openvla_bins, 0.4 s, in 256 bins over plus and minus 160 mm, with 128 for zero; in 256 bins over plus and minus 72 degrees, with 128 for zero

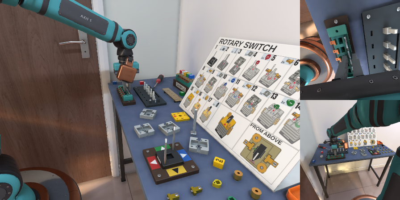R -110 -59 859, 0 91 40, 95 -13 29, 13. Camera 1119, 0 -91 -40

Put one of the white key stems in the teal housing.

160 99 147 128 128 128 38
